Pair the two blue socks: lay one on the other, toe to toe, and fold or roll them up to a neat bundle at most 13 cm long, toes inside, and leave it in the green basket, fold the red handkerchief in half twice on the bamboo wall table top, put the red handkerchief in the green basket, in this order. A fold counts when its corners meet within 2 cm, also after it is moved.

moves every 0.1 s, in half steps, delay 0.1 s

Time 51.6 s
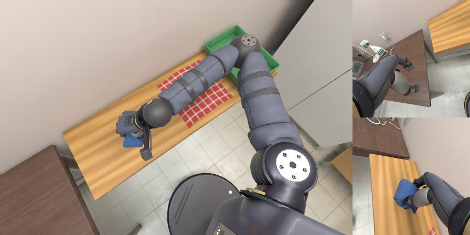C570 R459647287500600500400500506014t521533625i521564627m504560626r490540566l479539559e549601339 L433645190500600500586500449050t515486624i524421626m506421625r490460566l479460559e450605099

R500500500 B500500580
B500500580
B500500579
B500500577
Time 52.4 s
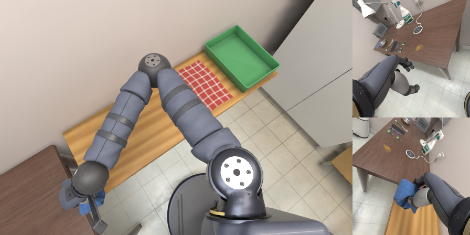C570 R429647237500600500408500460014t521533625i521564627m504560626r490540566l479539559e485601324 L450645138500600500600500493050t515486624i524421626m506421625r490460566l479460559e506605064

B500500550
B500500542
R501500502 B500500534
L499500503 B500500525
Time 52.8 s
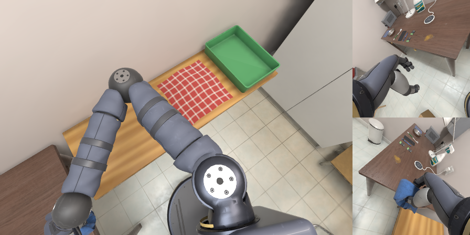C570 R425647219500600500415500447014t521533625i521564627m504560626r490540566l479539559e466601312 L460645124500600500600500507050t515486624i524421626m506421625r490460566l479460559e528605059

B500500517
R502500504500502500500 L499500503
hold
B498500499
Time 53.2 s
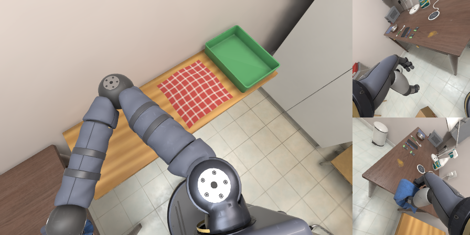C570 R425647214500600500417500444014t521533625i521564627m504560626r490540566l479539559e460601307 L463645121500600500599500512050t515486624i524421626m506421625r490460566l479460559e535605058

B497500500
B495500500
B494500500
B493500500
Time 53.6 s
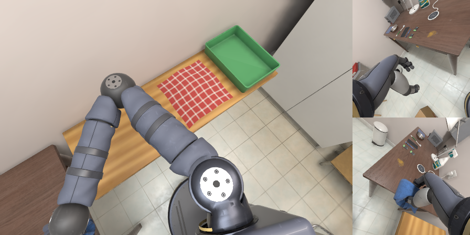C570 R426647214500600500417500444014t521533625i521564627m504560626r490540566l479539559e462601308 L464645121501600500599499512050t515486624i524421626m506421625r490460566l479460559e536605059

B492500500
B491500499
B491500499
B490500500
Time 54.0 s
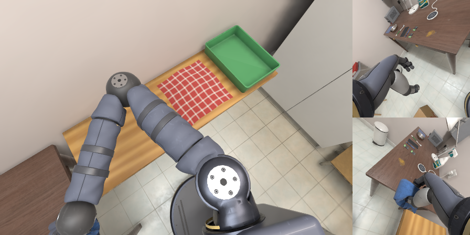C570 R430647216500600500417500444014t521533625i521564627m504560626r490540566l479539559e465601309 L468645122500600500599500511050t515486624i524421626m506421625r490460566l479460559e540605060

B490500500
B490500500
B490500500
B490500500
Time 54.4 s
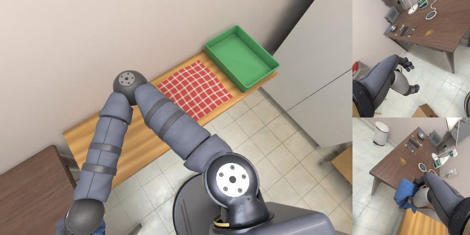C570 R434647217500600500417500444014t521533625i521564627m504560626r490540566l479539559e470601310 L472645123500600500599500511050t515486624i524421626m506421625r490460566l479460559e544605061

B491500500
B492500499
B493500499
B493500500
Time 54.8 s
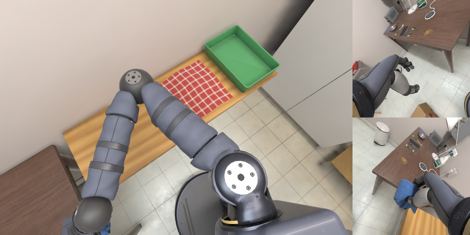C570 R438647218500600500417500444014t521533625i521564627m504560626r490540566l479539559e474601311 L476645124500600500599500511050t515486624i524421626m506421625r490460566l479460559e548605062

B495500500
B496500500
hold
R497500499
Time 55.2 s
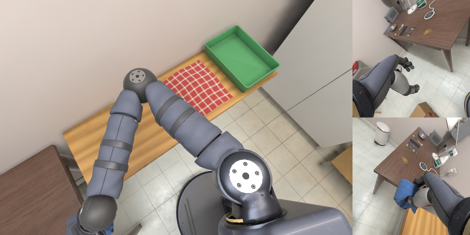C570 R440647218500600500417500444014t521533625i521564627m504560626r490540566l479539559e476601312 L478645125500600500599500511050t515486624i524421626m506421625r490460566l479460559e550605062

B499500500
B498500500
B496500500
B495500500
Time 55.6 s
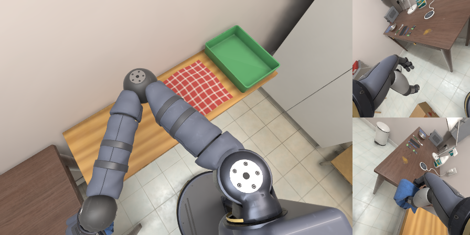C570 R440647218500600500417500444014t521533625i521564627m504560626r490540566l479539559e476601312 L478645125501600500599499511050t515486624i524421626m506421625r490460566l479460559e550605062

B493500500
B492500500
B491500500
B491500500
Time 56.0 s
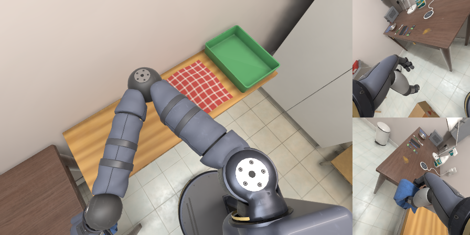C570 R443647219500600500417500444014t521533625i521564627m504560626r490540566l479539559e479601312 L481645126500600500599500511050t515486624i524421626m506421625r490460566l479460559e553605063

B490500500
B490500500
B490500499
B490500499
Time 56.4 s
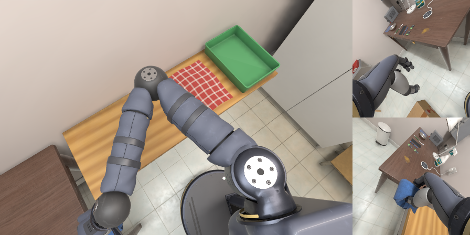C570 R448647220500600500417500444014t521533625i521564627m504560626r490540566l479539559e483601313 L486645127500600500599500511050t515486624i524421626m506421625r490460566l479460559e557605064

B491500500
B492500500
R500500500 B493500500
B494500500
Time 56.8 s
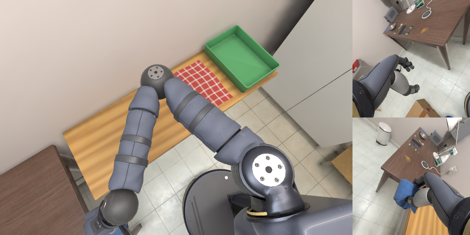C570 R451647221500600500417500445014t521533625i521564627m504560626r490540566l479539559e487601314 L489645128500600500599500511050t515486624i524421626m506421625r490460566l479460559e561605065

B495500500
B496500500
hold
hold
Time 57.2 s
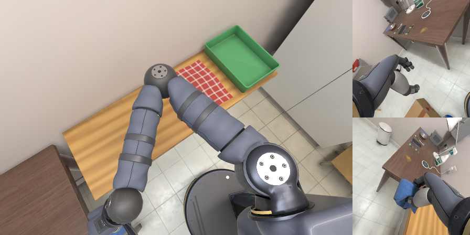C570 R453647222500600500417500445014t521533625i521564627m504560626r490540566l479539559e490601315 L491645128500600500599500511050t515486624i524421626m506421625r490460566l479460559e563605066

B499500500
hold
B499500499
B499500494
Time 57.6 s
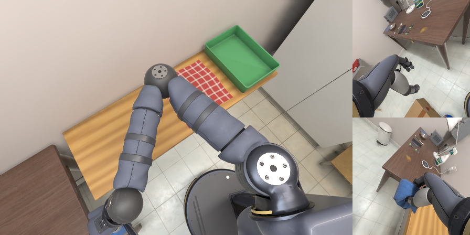C570 R454647222500600500417500445014t521533625i521564627m504560626r490540566l479539559e490601315 L492645128500600500599500511050t515486624i524421626m506421625r490460566l479460559e564605066

B499500486
B500500478
L499498503 B501500471
R501500502 B500500463
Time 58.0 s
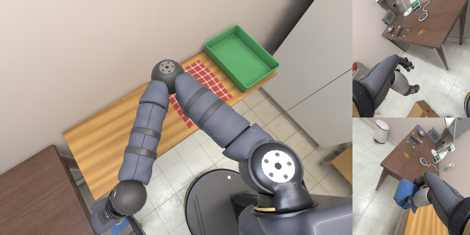C570 R455647228500600500414500449014t521533625i521564627m504560626r490540566l479539559e494601318 L488645133500600500600500506050t515486624i524421626m506421625r490460566l479460559e559605066

R501500502 L498500501500502500500 B500500456
L501500502 B500500450
R501500502 B500500445
B500500439
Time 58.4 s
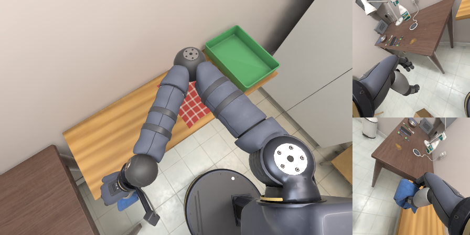C570 R459647245500600500408500461014t521533625i521564627m504560626r490540566l479539559e510601328 L479644146500600500600500491050t515486624i524421626m506421625r490460566l479460559e540605070

R501500502 B500500434
B500500429
B500500425
B500500423
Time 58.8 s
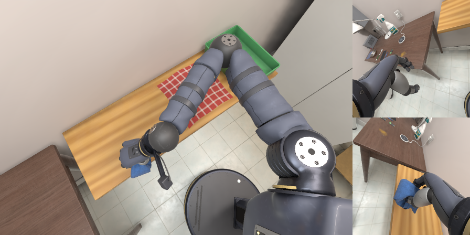C570 R470647269500600500402500481014t520533625i521564627m504560626r490540566l479539559e536601340 L468645168500600500596500471050t515486624i524421626m506421625r490460566l479460559e514605081

B500500421
B500500419
L501500502 B500500417
B500500417
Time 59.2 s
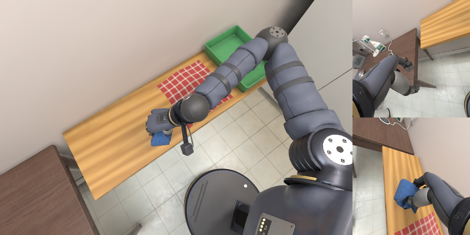C570 R489647294500600500400500506014t520533625i521564627m504560626r490540566l479539559e570601346 L462645197500600500586499448050t515486624i524421626m506421625r490460566l479460559e486605100

B500500418
B500500420
B500500423
B500500426
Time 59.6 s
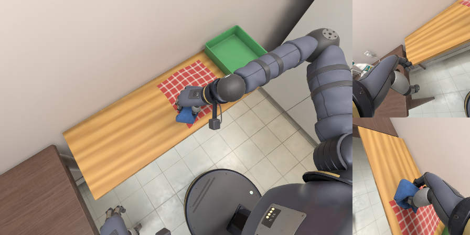C570 R513647314500600500405500530014t520533625i521564627m504560626r490540566l479539559e605601344 L464645226500600500570499429050t515486624i524421626m506421625r490460566l479460559e462605127

B500500429
L499498498 B500500433
B500500438
B500500444
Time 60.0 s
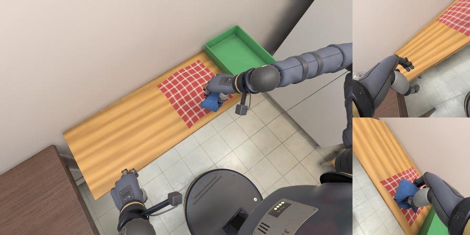C570 R538647325500600500413500550014t520533625i521564627m504560626r490540566l479539559e635601335 L471644250500600499553499416050t515486624i524421626m506421625r490460566l479460559e448605154

B500500450
B500500457
B500500464
L499500498 B500500471
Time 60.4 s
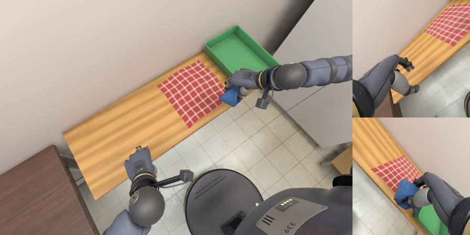C570 R556647330500600500422500562014t520533625i521564627m504560626r490540566l479539559e654601325 L478644265500600499540500409050t515486624i524421626m506421625r490460566l479460559e441605175

R497500499 B500500478
B500500486
L499500498 B500500494
hold
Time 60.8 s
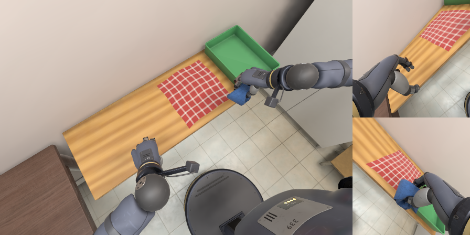C570 R563647331500600500425500567014t520533625i521564627m504560626r490540566l479539559e662601319 L482644271500600500535500406050t515486624i524421626m506421625r490460566l479460559e439605185

L499500498
hold
hold
R502500504 L502500504
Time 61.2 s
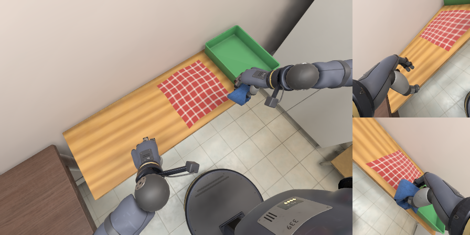C570 R563647331500600500425500567014t520533625i521564627m504560626r490540566l479539559e662601319 L482644271500600500535500406050t515486624i524421626m506421625r490460566l479460559e439605185

R500500522501502502500 L506508521500498500500
R501502545503506501500 L510516541500494500500
R501504571503508503500 L516524565500492500500
R499506589503510503500 L520530582500490500500
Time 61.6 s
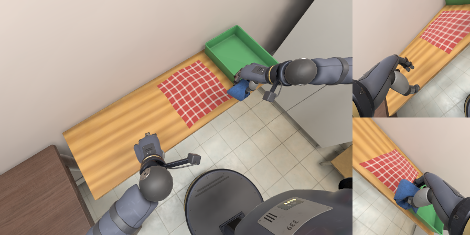C570 R563647338499600501427499569014t520533625i521564627m504560626r490540566l479539559e662601319 L483647277500600500538500407050t515486624i524421626m506421625r490460566l479460559e439607191

R502506596503512503500 L525532589500490500500
R502504596506512504500 L525530589501490502500
R502502594506512504500e482502509 L523530588501490502500
R501504592506512504500e477500512 L522532586502488499500
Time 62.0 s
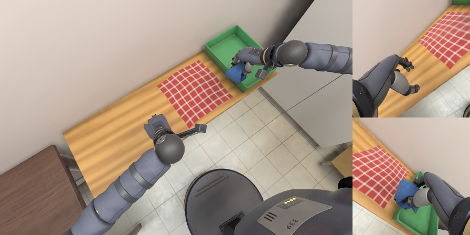C570 R563649359497600504433495574014t520533625i521564627m504560626r490540566l479539559e660603320 L489654296500600499545499411050t515486624i524421626m506421625r490460566l479460559e442615214

R502504594506510504500e479502511 L522532586502488499500
R502504594504510505500e473504513 L523532588503490501500
R502504594504512505500e467504515 L525530587501490502500e544512577
R501504592506512504500 L525528587500490500500e549508573
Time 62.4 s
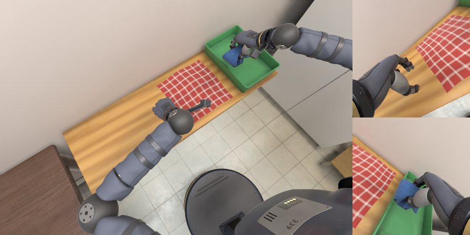C570 R563650380494600507440491580014t520533625i521564627m504560626r490540566l479539559e655603323 L494661316500600499552499415050t515486624i524421626m506421625r490460566l479460559e451620232

R500504591505512502500 L521530584502490499500e553512567
R502504584505510502500 L518528577503490501500e551512557
R500502563505508502500 L514520557503492501500e541508542
R501500539 L509512537e526504526
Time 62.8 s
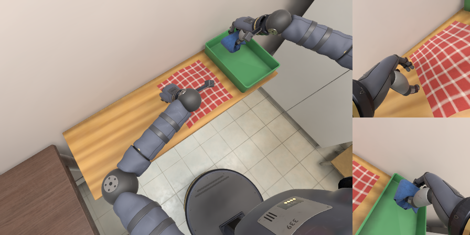C570 R564651399493599511447488584014t520533625i521564627m504560626r490540566l479539559e646604326 L498667334500600499558499419050t515486624i524421626m506421625r490460566l479460559e462622248

R500500517503502501500 L504506516502498499500
R499498503
hold
hold
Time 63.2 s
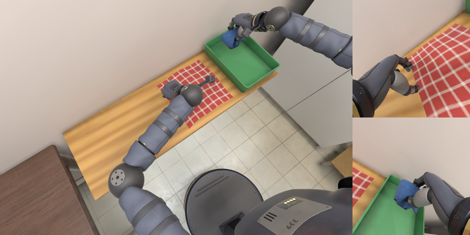C570 R563651403493599512448486584014t520533625i521564627m504560626r490540566l479539559e643604327 L499668337500600500560500420050t515486624i524421626m506421625r490460566l479460559e466623251

L500500500
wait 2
R503518514
R506538530
R506550532
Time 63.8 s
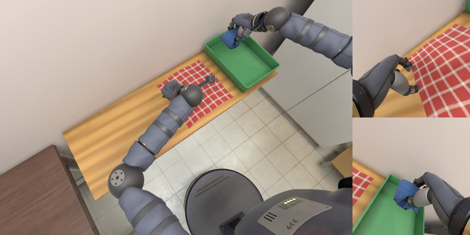C570 R564652404493599512448486584014t520533625i521564627m504560626r490540566l479539559e642605327 L499668337500600500560500420050t515486624i524421626m506421625r490460566l479460559e466623251

R505550528
R504548516
R500546506
R501544502
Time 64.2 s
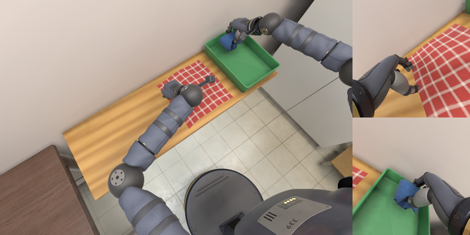C570 R565663410493599512448486584014t520533625i521564627m504560626r490540566l479539559e638610328 L499668337500600500560500420050t515486624i524421626m506421625r490460566l479460559e466623251

R500546500
R500542500
R500536500
R499520498
